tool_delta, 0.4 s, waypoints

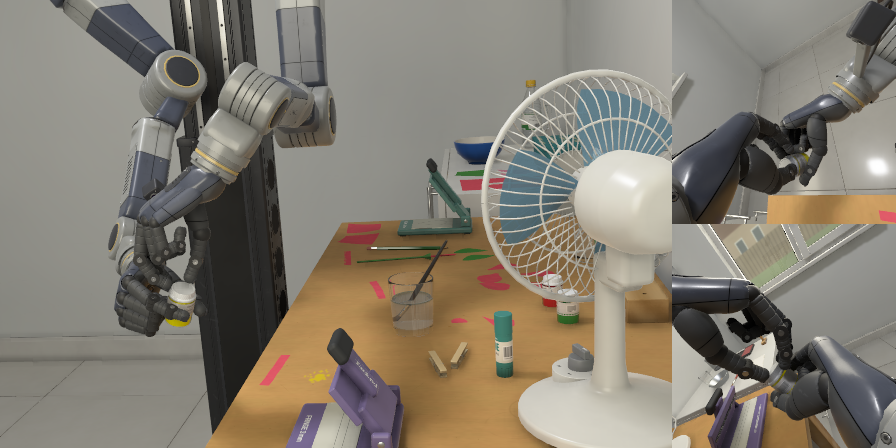R -208 322 985, 78 33 -53, -53 -10 -84, 7, tips 15 31 124, 15 60 125, 6 45 61, -10 43 56, -22 42 51. L -216 277 996, 0 100 0, 98 0 22, 13, tips 16 -34 124, 24 -62 125, 7 -63 126, -10 -41 63, -21 -39 57. Camera 462, -2 22 97, 100 8 0

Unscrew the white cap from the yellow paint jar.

R499500498500500500493t500503499i501498499m500499504r500499502l501499502 L499500500500500500504t499504500i500499500m500499499r500500502l500500502
